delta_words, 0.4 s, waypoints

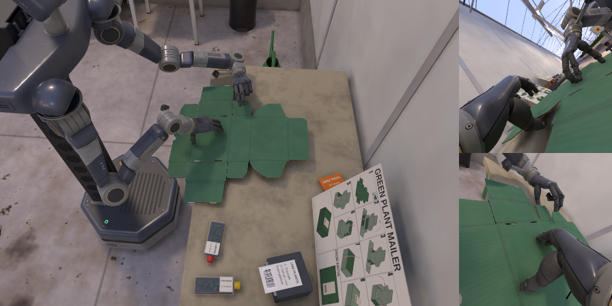R -83 1101 822, 15 99 4, 79 -15 60, 96, tips 15 -11 123, 21 106 124, 4 107 125, -13 107 122, -28 104 102. L 67 1064 956, 21 53 -82, 6 83 56, 60, tips 15 -10 125, 24 -85 125, 7 -85 125, -10 -40 66, -21 -39 59. Base. Camera 1119, 1 83 55, 100 -1 0

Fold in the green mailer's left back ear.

R right 4 down 15 tipnear 1 tipleft 10t503503501i500500500m500499500r500500500l500500500 L right 3 up 9 near 2 tipaway 2 tipleft 5 close 1t500502500i500505500m500504500r500500501l500500501 B500500500
